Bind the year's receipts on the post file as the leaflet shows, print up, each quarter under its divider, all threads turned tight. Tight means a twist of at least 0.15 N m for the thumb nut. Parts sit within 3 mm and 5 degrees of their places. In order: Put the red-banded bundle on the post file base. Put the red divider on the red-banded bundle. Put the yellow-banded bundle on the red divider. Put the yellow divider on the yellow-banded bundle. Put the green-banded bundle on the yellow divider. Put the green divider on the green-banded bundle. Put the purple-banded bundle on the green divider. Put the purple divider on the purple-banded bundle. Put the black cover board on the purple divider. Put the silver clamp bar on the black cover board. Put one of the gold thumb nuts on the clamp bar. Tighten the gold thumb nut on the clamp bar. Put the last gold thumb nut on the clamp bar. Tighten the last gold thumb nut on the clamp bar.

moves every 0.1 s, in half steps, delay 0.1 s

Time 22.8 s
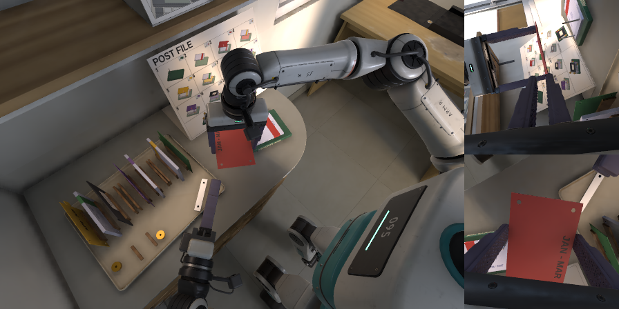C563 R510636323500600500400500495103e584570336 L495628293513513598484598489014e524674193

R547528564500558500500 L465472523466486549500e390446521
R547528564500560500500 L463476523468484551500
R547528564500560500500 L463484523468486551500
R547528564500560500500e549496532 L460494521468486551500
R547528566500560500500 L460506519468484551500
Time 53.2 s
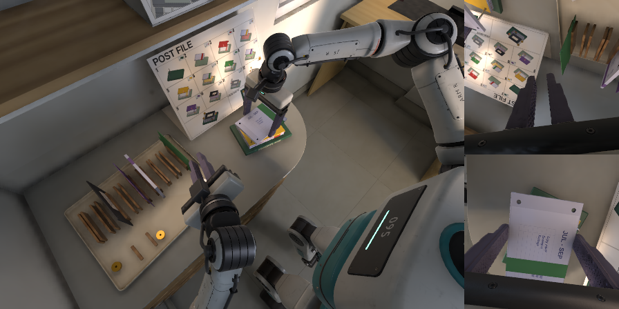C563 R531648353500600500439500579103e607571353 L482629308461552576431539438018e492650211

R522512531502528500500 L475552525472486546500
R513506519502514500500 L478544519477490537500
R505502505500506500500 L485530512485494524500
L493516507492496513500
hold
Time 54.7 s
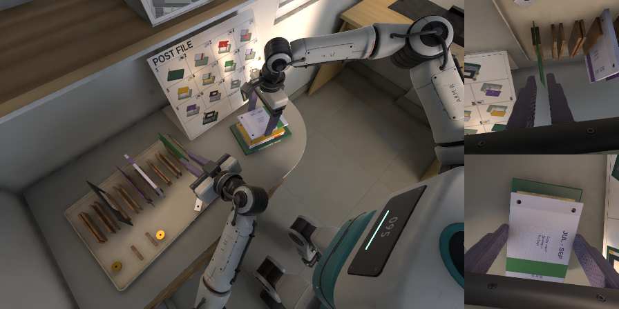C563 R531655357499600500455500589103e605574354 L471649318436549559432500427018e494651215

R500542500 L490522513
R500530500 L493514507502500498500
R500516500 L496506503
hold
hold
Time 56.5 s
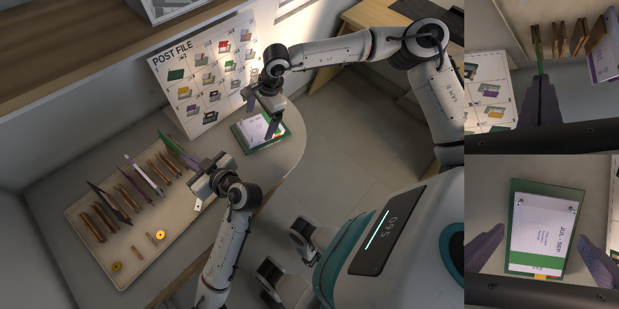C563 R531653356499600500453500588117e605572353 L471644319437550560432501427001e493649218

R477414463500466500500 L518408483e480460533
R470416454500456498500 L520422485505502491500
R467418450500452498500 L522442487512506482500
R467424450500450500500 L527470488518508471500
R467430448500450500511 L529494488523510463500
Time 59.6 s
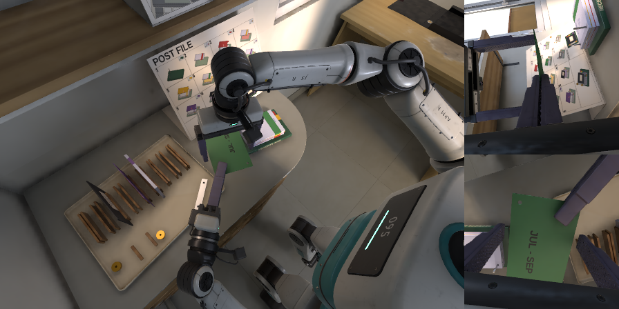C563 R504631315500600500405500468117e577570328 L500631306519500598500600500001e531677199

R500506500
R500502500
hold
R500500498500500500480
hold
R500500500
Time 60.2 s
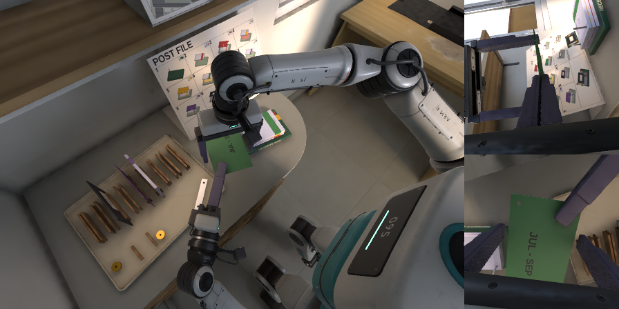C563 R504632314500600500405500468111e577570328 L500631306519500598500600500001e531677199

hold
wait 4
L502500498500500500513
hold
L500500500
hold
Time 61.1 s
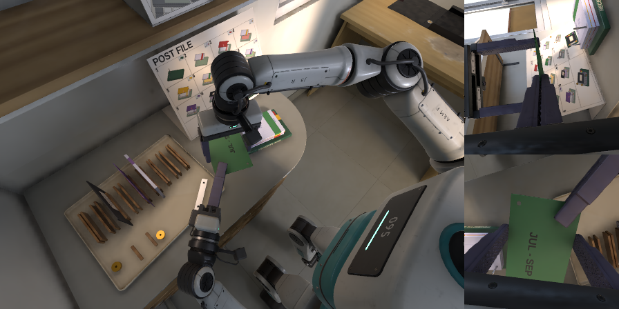C563 R504632314500600500405500468103e577570328 L501631306519500598500600500014e531677199

hold
hold
L499500492
L497500480
R503502504500504500500 L493502461
R510506511500510500500 L485502435
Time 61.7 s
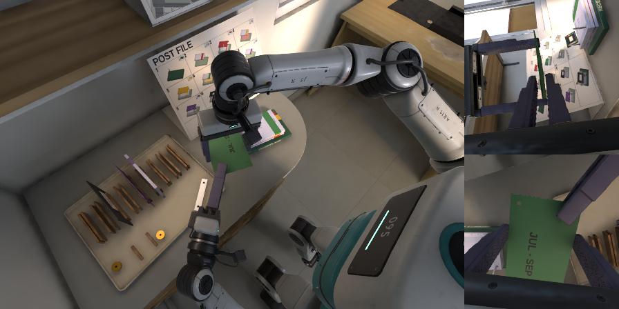C563 R504632315500600500405500468103e577570328 L500631303519500598500600500014e531677195

R518510526500522500500 L477502432493498509500
R530518540500538500500 L468504454483494524500e465484466
R540524555500550500500 L457506479477490537510
R545528563500556500500 L451508498472488546500
R547528564500558500500 L448508505468486551500
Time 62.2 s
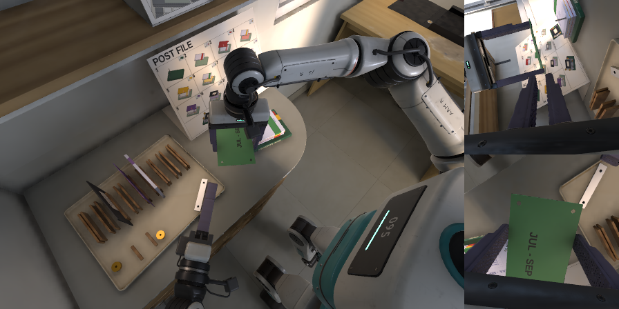C563 R511637325500600500400500501103e587570339 L491632291512517598480597486014e521672187

R547528564500560500500 L446508505466484551500
R547528566500560500500 L444510503466484551500
R547530566500560500500e546496530 L444510501468486551500
R547530566500560500500 L444512501468486551500
R547528564500560500500 L444514501468484551500
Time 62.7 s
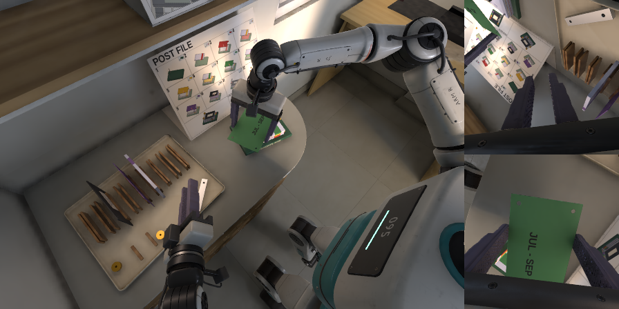C563 R524645343499600500417499555103e600570349 L476635292483545588443568454024e502660186

R545528563500558498500 L444514501468484551500
R542526559500552498500 L443516499468484549500
R532520546500542500500 L445516499468486547500
R522512529500528500500 L449514499470486546500
R512506517502514500500 L460510499477488537500
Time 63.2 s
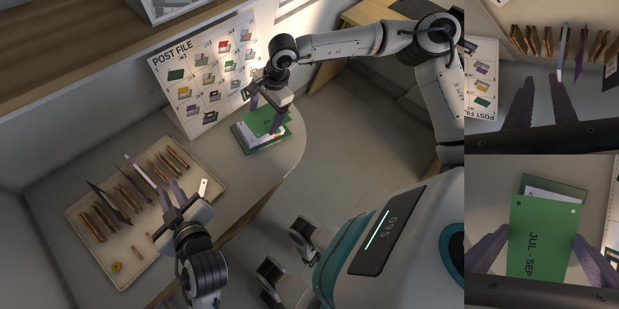C563 R535652358500600500451500587103e609572355 L461639292448553568430519431024e494652190

L474506499485494524500
L486502500492496513500
R500500500500500500500
R500500500
hold
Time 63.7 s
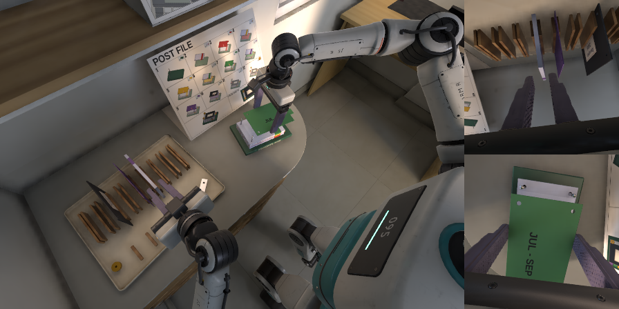C563 R536652359500600501455499589103e610571355 L456640292436550559432500427024e493651192

hold
R491502495 L498506502
R483504490 L495514505
R478506487 L487524510
R478510489 L484530514
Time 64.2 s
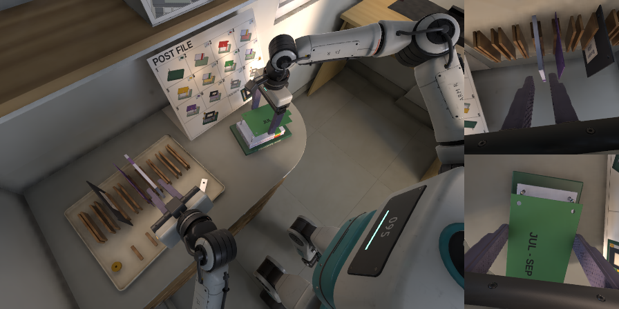C563 R533653358500600500455500589103e607572354 L454643293437550559432500427024e494652192

R487514494 L482532517
R496516499 L482532517
R500524500 L484534516
R500534500e496508503 L484532514
R500534500e494508501 L487524512
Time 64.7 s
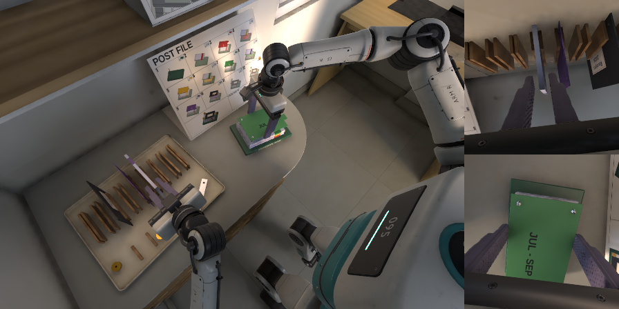C563 R531659357500600500455500589103e604574354 L450652298437550559432500427024e496655192

R500526500 L493514507
R500514500 L496506503
R500504500
L500500500
R500502500498500500514 L500500500500502500476
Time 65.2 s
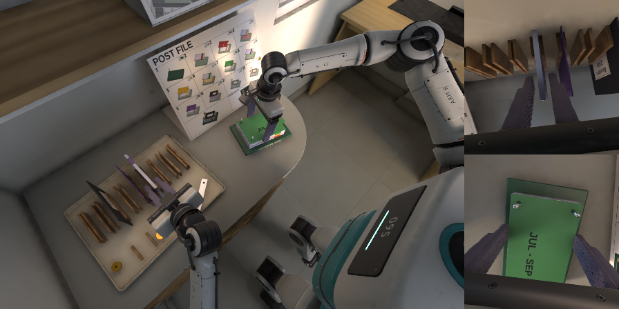C563 R531662357500600501455499589103e604576354 L449654299437550559432500427024e496655192

hold
hold
hold
R500500500
hold
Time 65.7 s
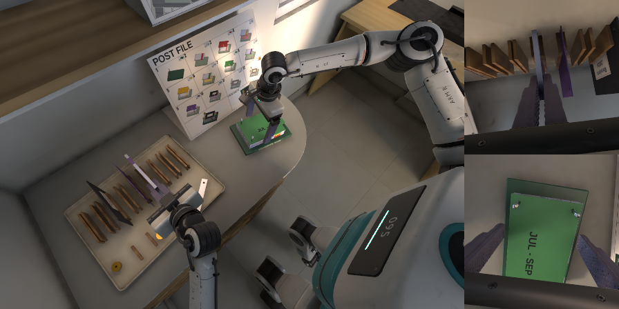C563 R531663357499600500455500589117e604576354 L449654299437550560431500427008e496655192

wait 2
R500488500 L502488498
R500472500 L505474495
R497450496500496500500 L509450493
R492434489500488500500 L513428488
R480436468500470500500 L516412486502500500500
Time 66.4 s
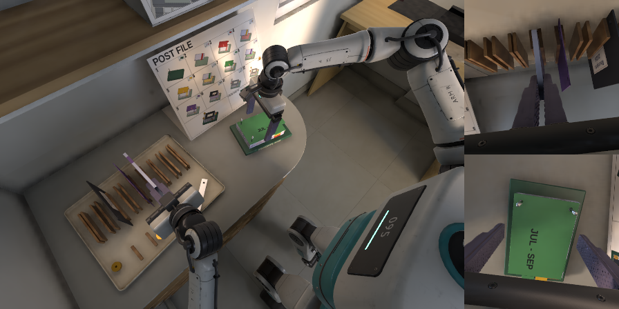C563 R530655356499600500453500588117e605572353 L450646297437550560431500427008e493652194

R469446452500454500500 L518408485
R464456440502444498500 L525422491505502493500
R462458439502440498511 L532442496512504484500
R460458439500440500500e459488467 L541470505520508471500
R460458439498440500500e461488465 L552494513525512462500
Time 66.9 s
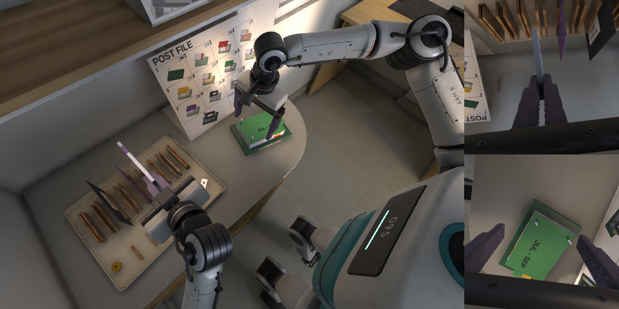C563 R521641342500600500417500556117e595569345 L457626295443551564430511429008e489647201

R459458437500440500500 L557508517528512456500
R460460439500440500500 L557512517530514454500
R460458439500440500500 L559512516530514454500
R460460439500442500500 L559510516530514454500
R464462442500446500500 L559508516530514454500
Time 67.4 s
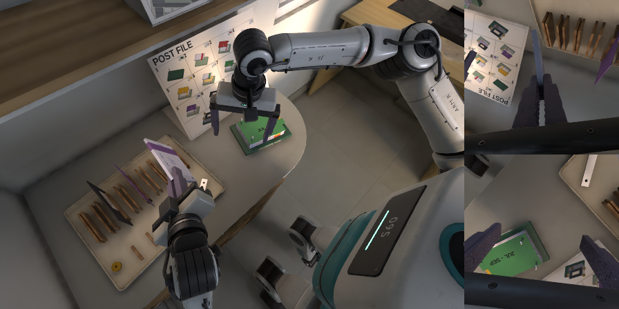C563 R510629325500600500400500502128e583567334 L473628299475549584437558448008e499659200

R469466450500452500500 L557508517530512454500
R477476465500464500500 L557506517530512454500
R485486480500478500500 L556506515530514454500
R493494491 L556506513530514454500e580546510
L554504513530514454500
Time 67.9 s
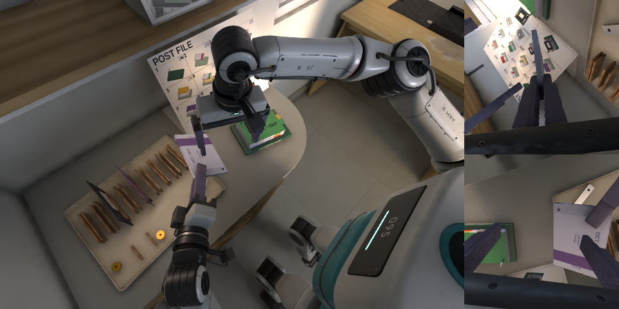C563 R504622315501600500405501468128e577568325 L489630303504527596467591476008e518672201

L550502512529512458500
L543502508523510463500
L531502506517508474500
L519502504510506485500
L508500503505502491500
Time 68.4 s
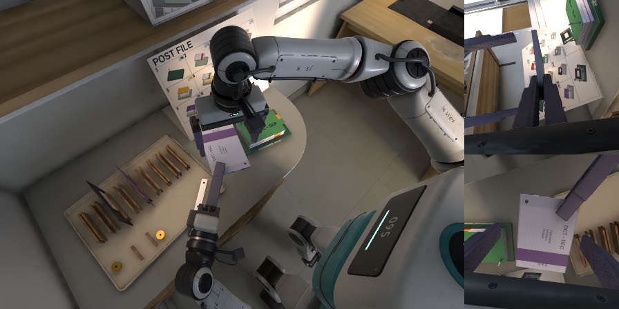C563 R504622315501600500405501469128e577568325 L500631306519501598498600499008e533678203

hold
hold
hold
R500508500500498500489
R498518500
R498532500
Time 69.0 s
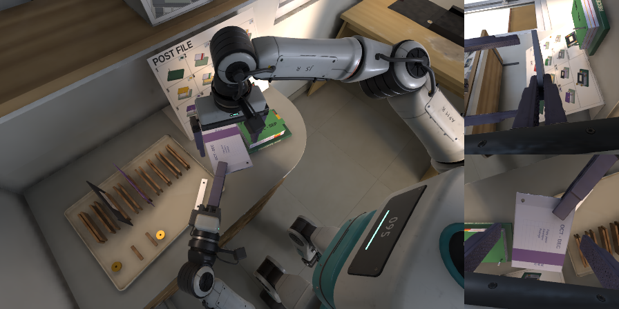C563 R504623315501600500405501468128e577568325 L501631306519500598501600500008e534678203

R498542500500498500500
R500534500
R500520500
R500510498
R500506500
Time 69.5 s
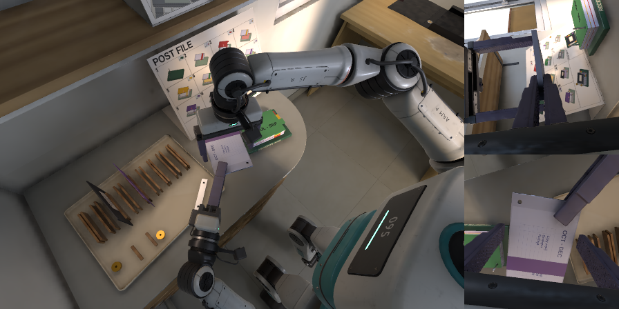C563 R504631315501600500406501467117e577571328 L501631306519500598500600500008e534678203

hold
hold
R500500500500500500480
hold
hold
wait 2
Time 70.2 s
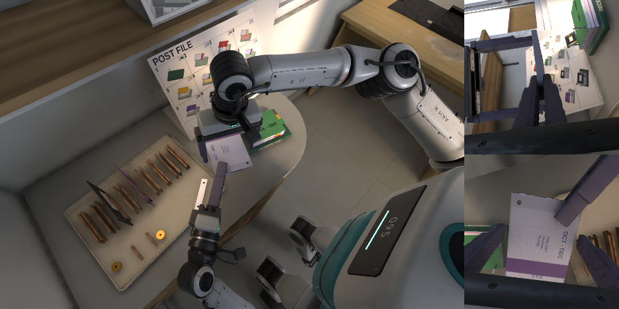C563 R503632315501600500406501467105e577571328 L501631306519500598500600500008e534678203

hold
hold
hold
L500500500500500500513
hold
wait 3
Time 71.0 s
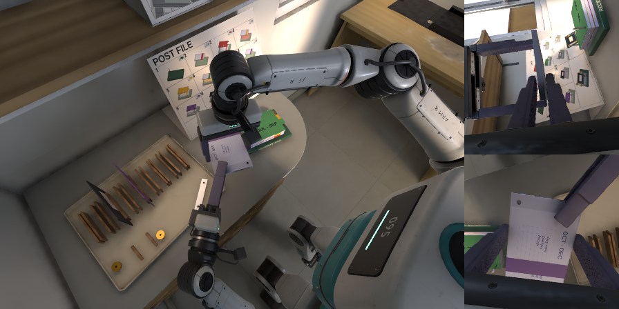C563 R503632315501600500406501467103e577571328 L501631306519500598500600500021e534678203

hold
L499500492
L497500480
R503500504500504500500 L493500459
R508504511500510500500 L485500433500500502500
R517510524500522500500 L478498428493498511500
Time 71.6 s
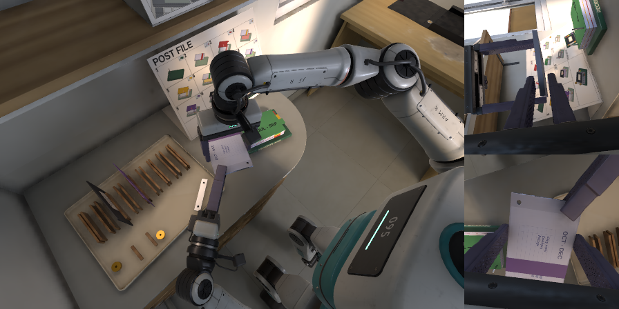C563 R504632315501600500405501469103e577571329 L499631299519500598500600500021e534678197

R530518540500538500500e533490536 L470496441481496523500e450482460
R540522555500550500500 L464492460470492534497e421470468
R545524563500556500500 L458490473463490543500e402456473
R547526564500558500500 L455490478462488547500
R547528564500560500500 L451492478462488547500
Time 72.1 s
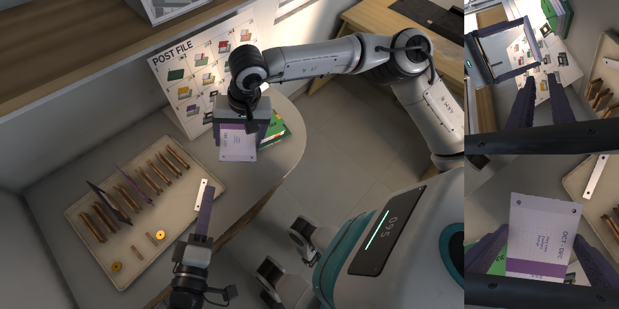C563 R513638329500600500401500511103e589570341 L490629286508528596472593476018e514668188

R549528564500560500500 L445498483462488547500
R549528566500560500500 L440504488464488549500
R547526566500560500500 L436510490466488551500
R547526564500560500500e546496524 L431516495469488553500
R547526562500558500500 L425524500471488552500
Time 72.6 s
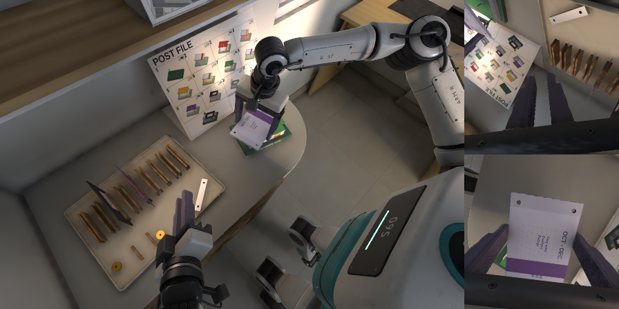C563 R527646347500600500423500564103e603570351 L474630283477555580441557444018e495652183

R542524557500552500500 L422530504473488554500
R532520546502542500500 L422534508477490554500
R522512531502528498500 L426532508478490549500
R512504517500514498500 L440528506481492541500
R505502505500506500500 L460518505488494528500
